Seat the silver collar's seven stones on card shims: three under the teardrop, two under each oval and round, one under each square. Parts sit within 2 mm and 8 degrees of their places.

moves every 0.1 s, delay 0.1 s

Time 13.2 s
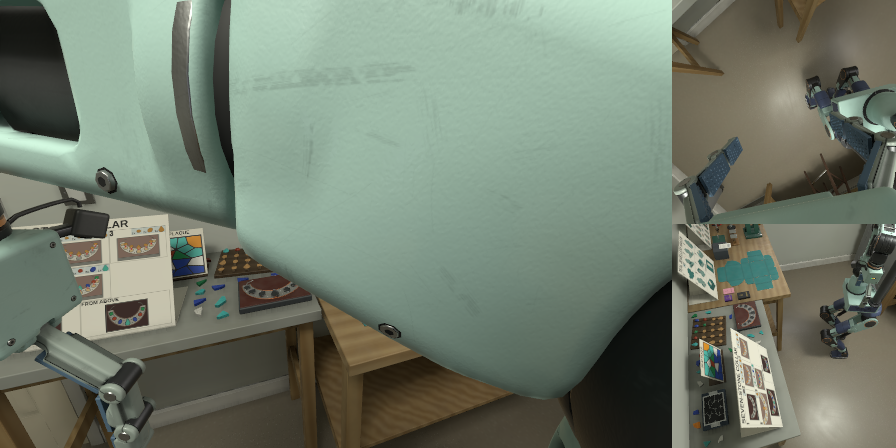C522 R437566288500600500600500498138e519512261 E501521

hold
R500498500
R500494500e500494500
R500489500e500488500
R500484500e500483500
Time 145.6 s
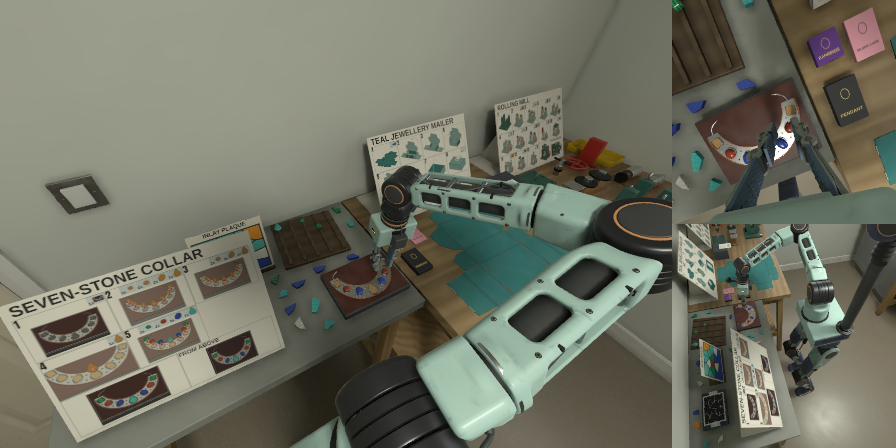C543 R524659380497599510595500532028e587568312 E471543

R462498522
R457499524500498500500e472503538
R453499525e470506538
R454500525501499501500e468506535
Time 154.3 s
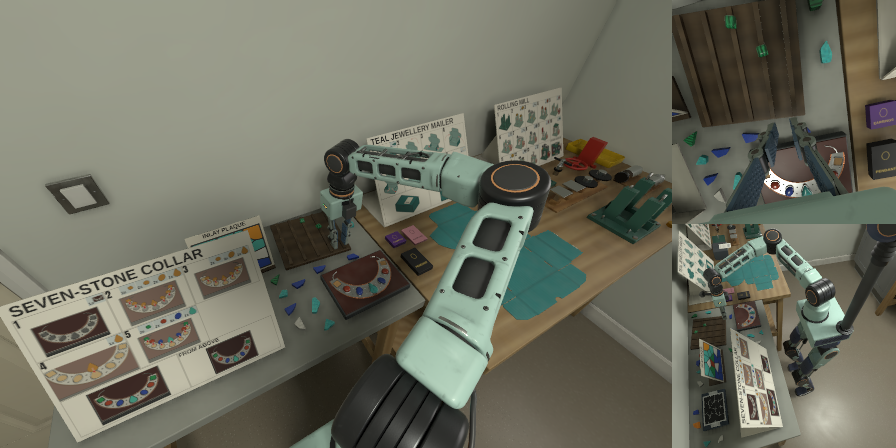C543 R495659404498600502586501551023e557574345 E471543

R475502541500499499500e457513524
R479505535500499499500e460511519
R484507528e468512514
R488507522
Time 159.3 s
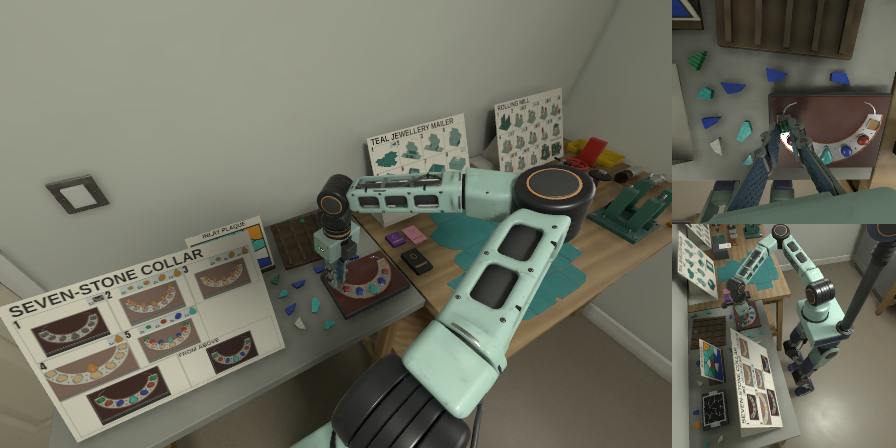C543 R496664367500600500573500569016e573569331 E471543

R500502500
R500500500500500500500
hold
hold
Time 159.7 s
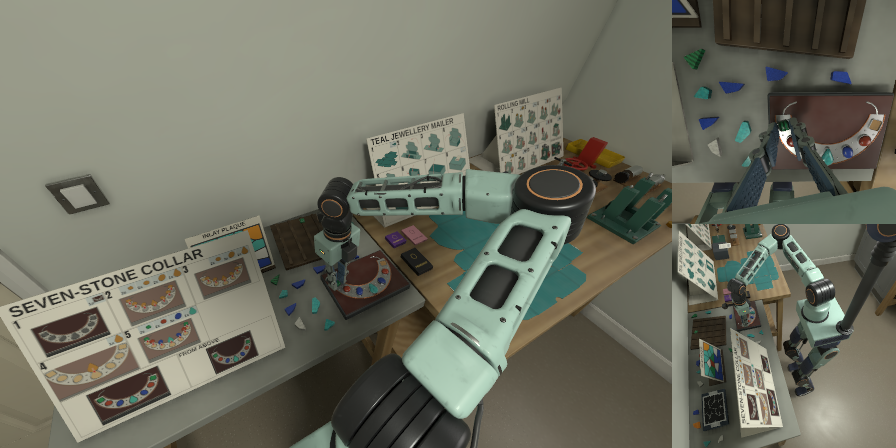C543 R496664367500600500573500569020e573569331 E471543

R500496500
R500492501
R497490506500501500500
R494491513500503500504e494499506
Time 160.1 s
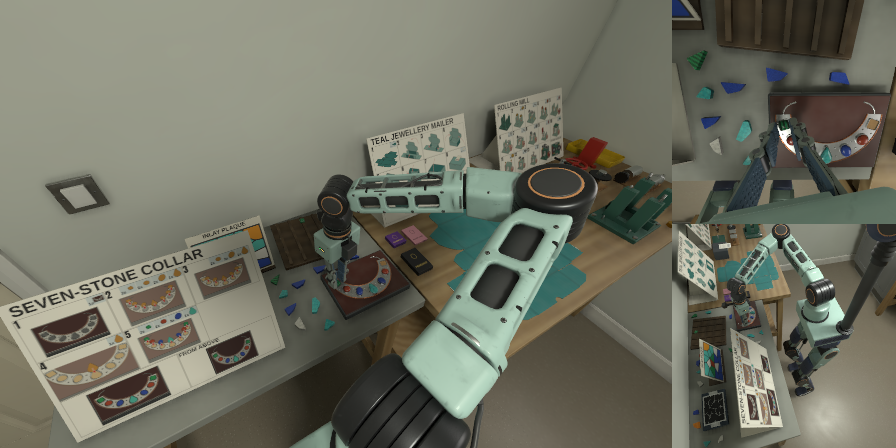C543 R496662367500600500573500568020e572567331 E471543

R489492523500505501500e489503511
R485494532501507501500e483504516
R482496539501510501500e478505520
R480499545501511501500e473507523
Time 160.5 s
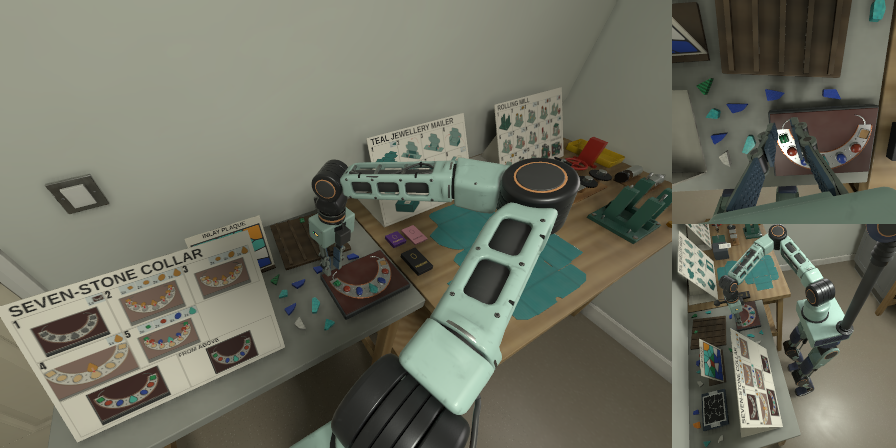C543 R490658379499600501579500561024e565569338 E471543

R479500547502511502500e470508523
R478500547502511502500e470509521
R479499547502511502500e469510520
R479500548502511501500e466510519
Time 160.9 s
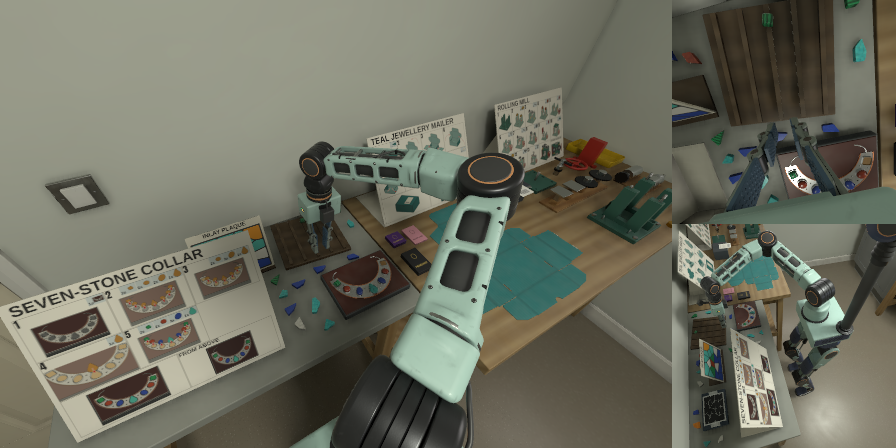C543 R481658400497600502588502547024e551574348 E471543

R479500547502511501500e464510517
R479500547503511502500e462510516
R481502543503510502500e463511514
R484505536502508501500e465512511
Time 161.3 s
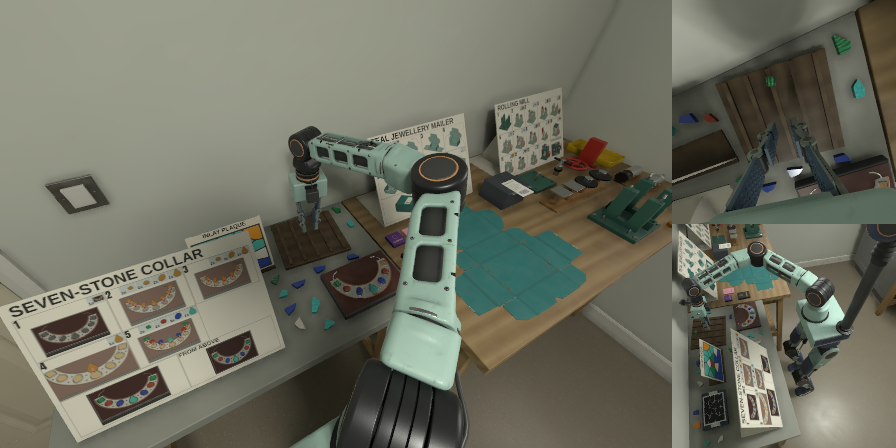C543 R471659422495600504595503530024e534579355 E471543

R488506527502506500500e472510507
R491507521502505501500e479510505
R494507515502503501500
R497507509502502500500
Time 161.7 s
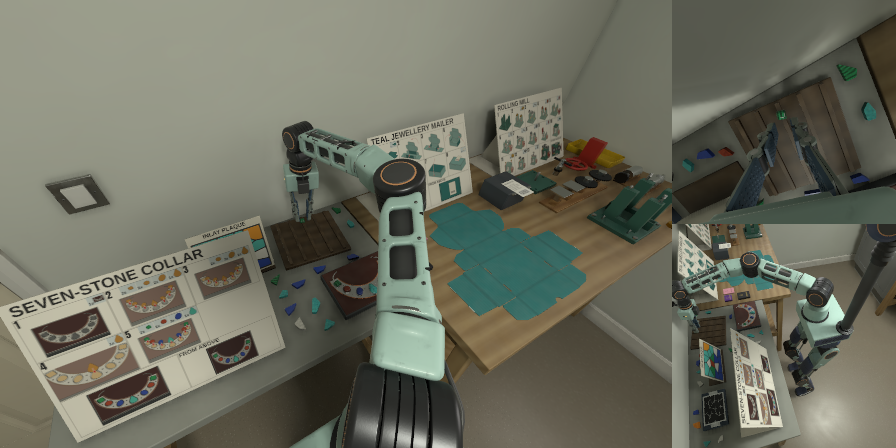C543 R467661431495600505597504523024e523583358 E471543

R498504504
R500502501
hold
hold
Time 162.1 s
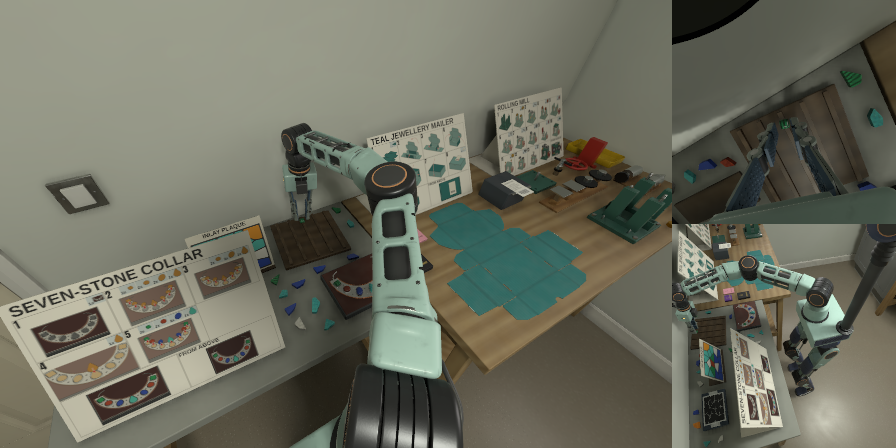C543 R466663433495600506597503522024e522584358 E471543

R500500500
hold
R500501500
R500506500500501500500
R500511500500503500500
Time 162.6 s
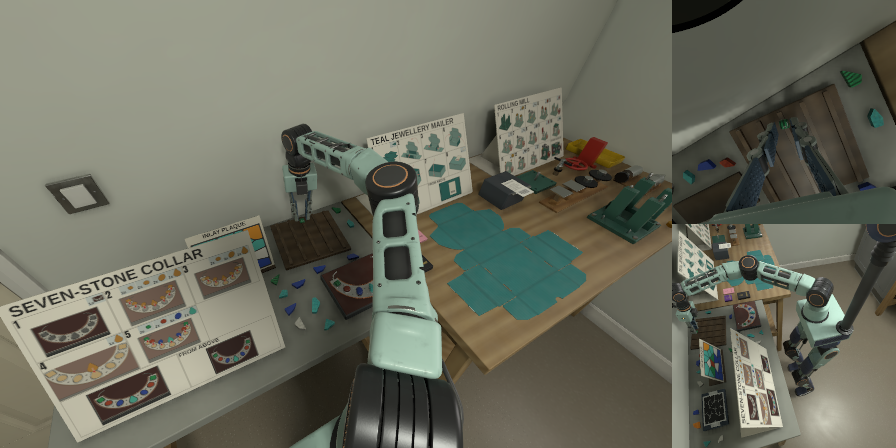C543 R466664433495600506598503522024e522584358 E471543

R499511501
R499508500
R500504500
hold
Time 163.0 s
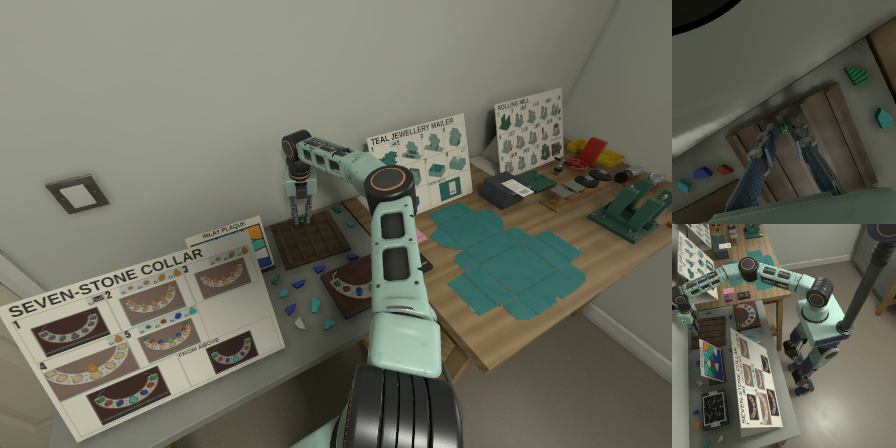C543 R466668433495600506598503520024e522586358 E471543

R500500500500500500490
hold
hold
hold
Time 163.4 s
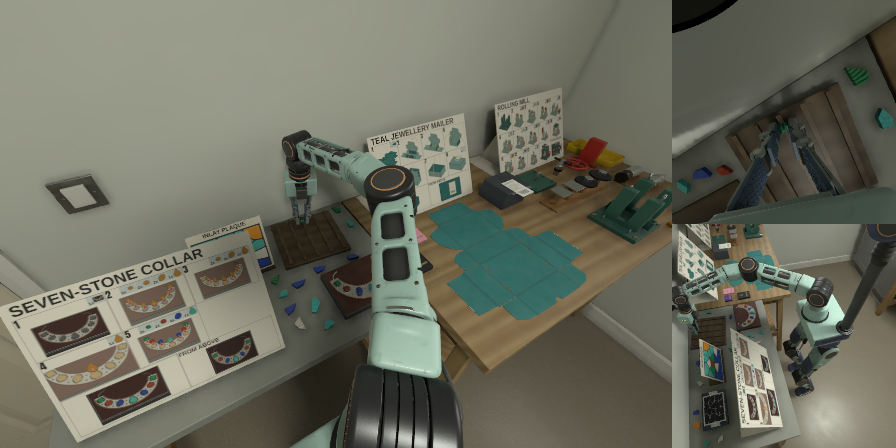C543 R466668433495600506598503520016e522586358 E471543

R500499500
R500495500
R501490499
R506485496
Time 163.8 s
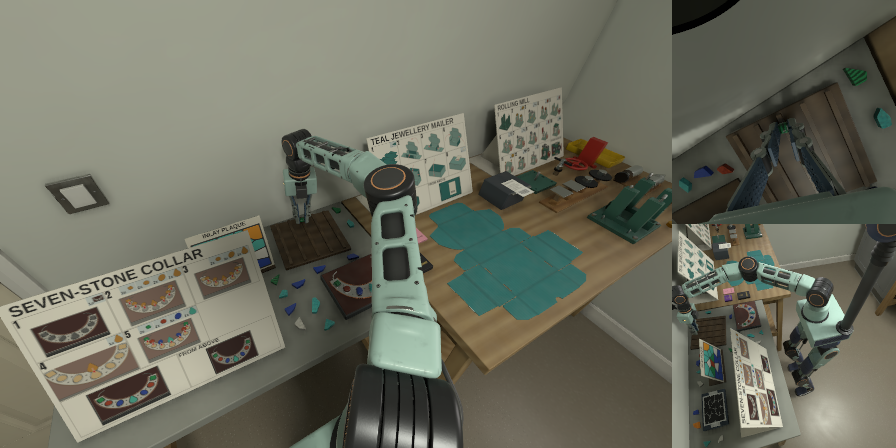C543 R466666433495600506598503520016e522584358 E471543

R511484492e517490497
R520485486e529488494
R527489480500499500500e539488490
R534493475e545488486
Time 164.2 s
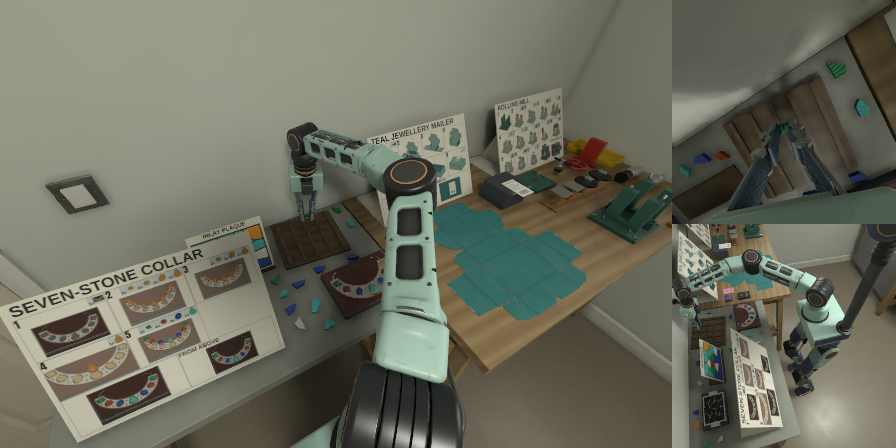C543 R476659425496600507598503521016e535579355 E471543

R537498472499500499500e544489483
R540500470499500499500e544489480
R540501469499499499500e543490477
R539500470e540492476
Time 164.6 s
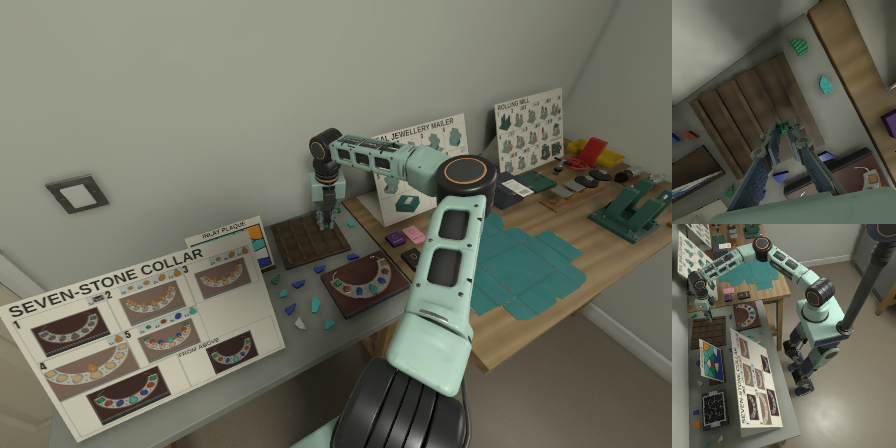C543 R491659414497600508598502521016e554574346 E471543

R540500470e538492474
R540501471499499499500e535492472
R540501470e534494470
R539500470e531493469
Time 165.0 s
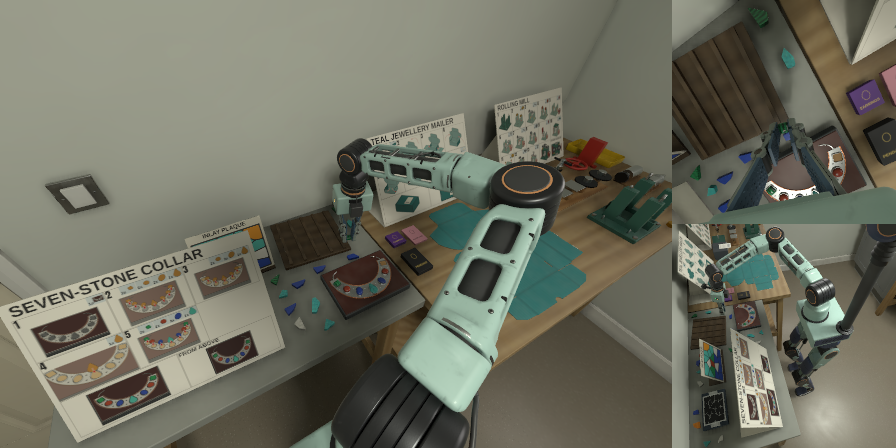C543 R511659399497600508598501522016e571570333 E471543

R539500472499500499500e528492468
R536502474e524495470
R529503478499499499500e519498475
R523505482e515498479
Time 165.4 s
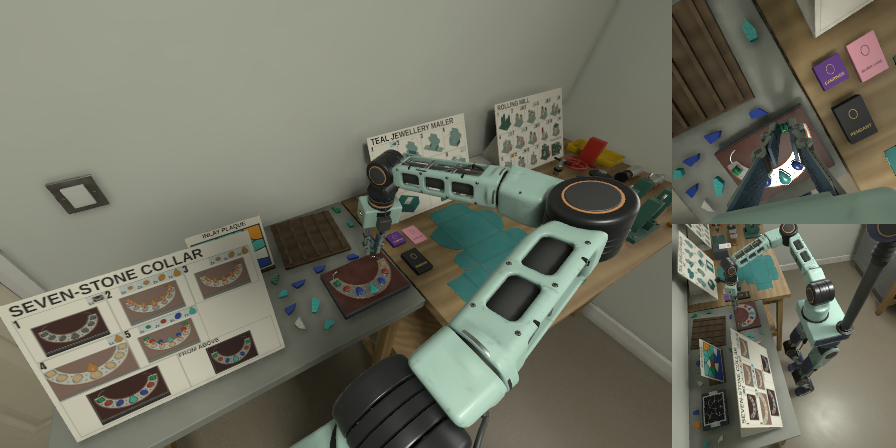C543 R525660388498600508597500523016e582568319 E471543

R517505488e510500486
R512505492e507503491
R506504495e503502496
R502503498
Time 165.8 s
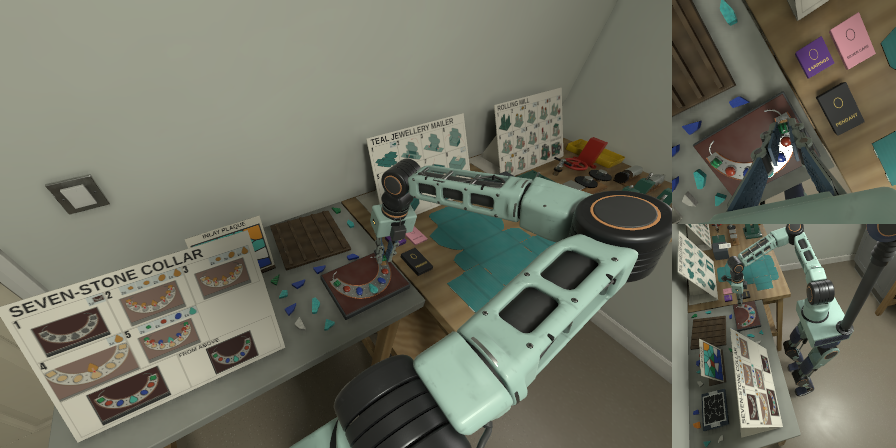C543 R530662385498600507597500523016e586569314 E471543

R501502500
hold
hold
hold
R499503501
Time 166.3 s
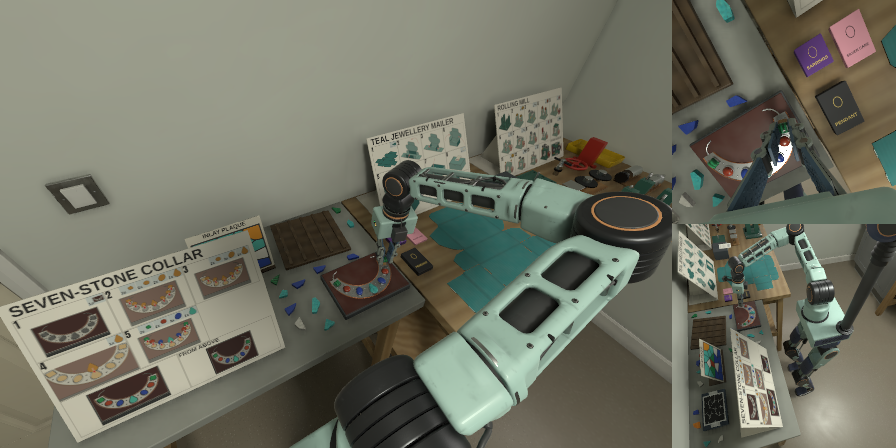C543 R530662385498600507597500523016e586569314 E471543

R499506501
R499505501
R499503501500500500504
hold
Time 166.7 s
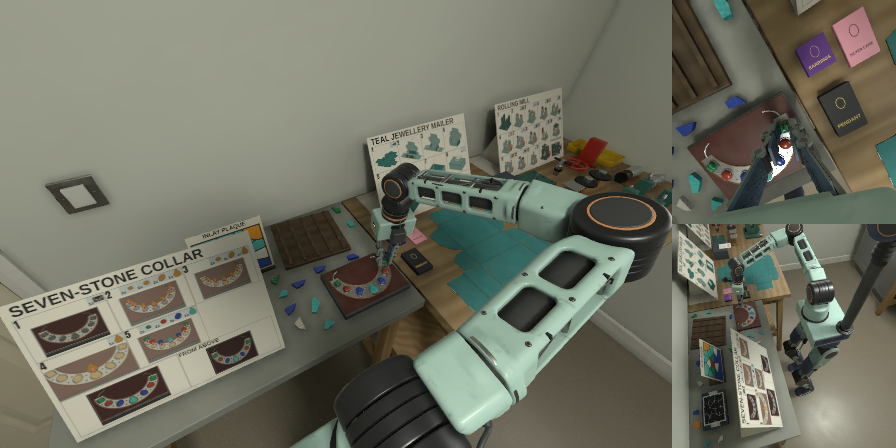C543 R530664385498600507597500523020e586570316 E471543

hold
hold
R501499500
R501496500
R499491499
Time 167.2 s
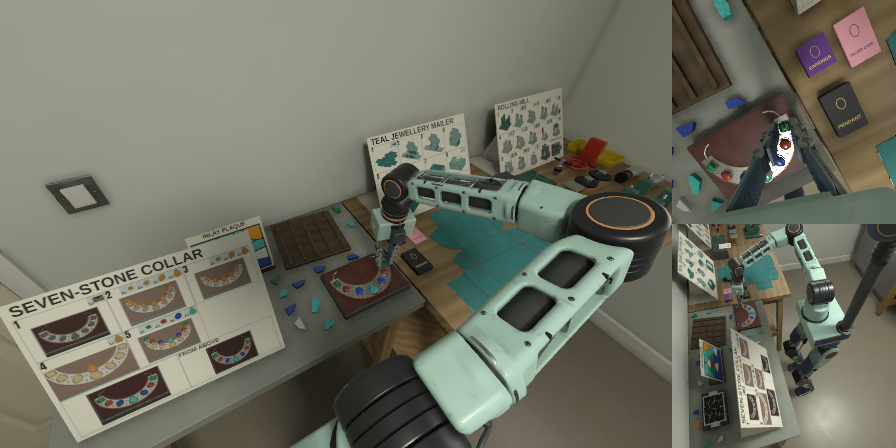C543 R530664385498600507597500523020e586569315 E471543

R495487497500498500500
R490483495499496499540e497493501
R483476493498493499540
R477472490497490499540
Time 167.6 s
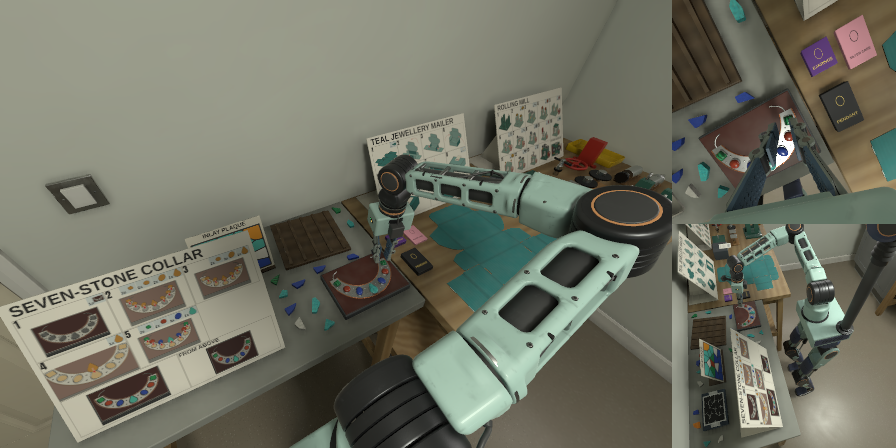C543 R525656383499600505596500529029e584565315 E471543

R476474489497489499540
R477479490497490499540e490491508
R481486492497492499540e492495508
R485491494498494500540e494497507
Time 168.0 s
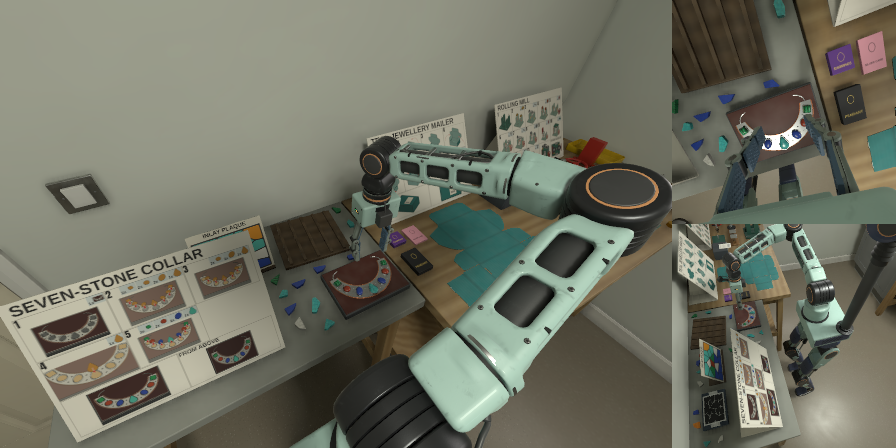C543 R516646379500600502590499543084e580560319 E471543

R490495496499496500540e496499505
R494498497499497500540
R496499498
R498499500
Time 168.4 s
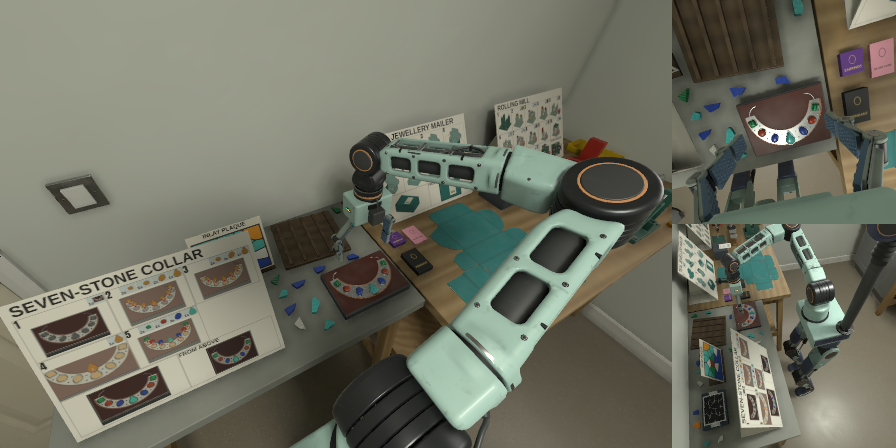C543 R512645377500600500588500547138e578560320 E471543

hold
hold
hold
hold
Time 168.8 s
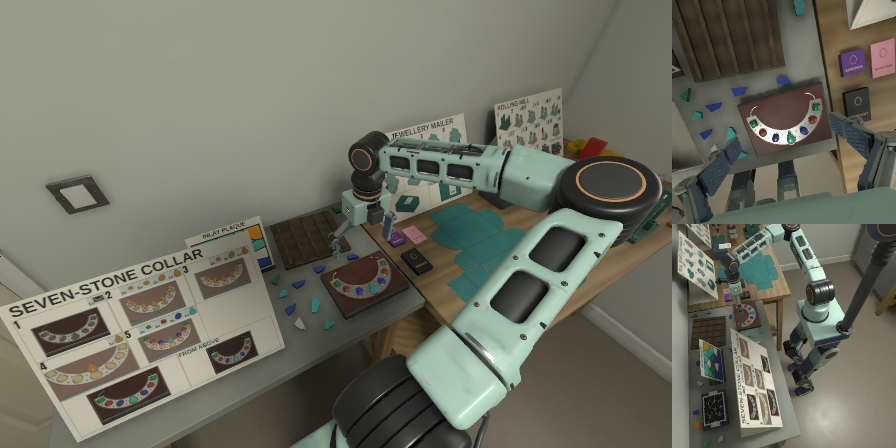C543 R512644377500600500588500547138e578560320 E471543

hold
hold
hold
hold
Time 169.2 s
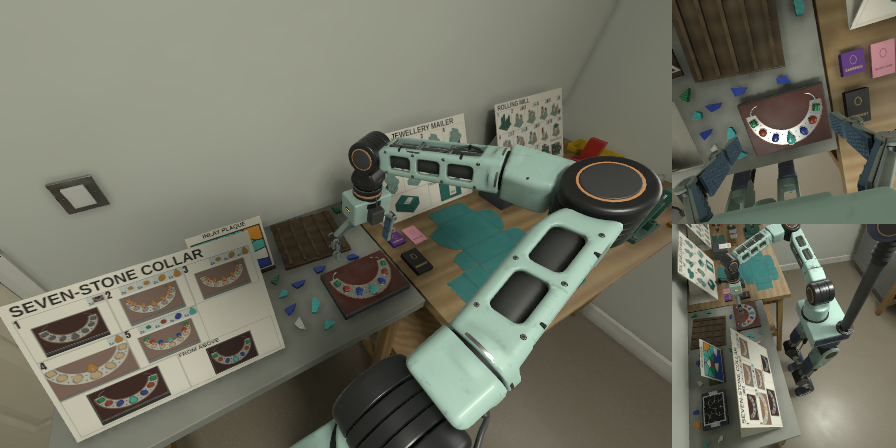C543 R512644378500600500588500547138e578560320 E471543

done
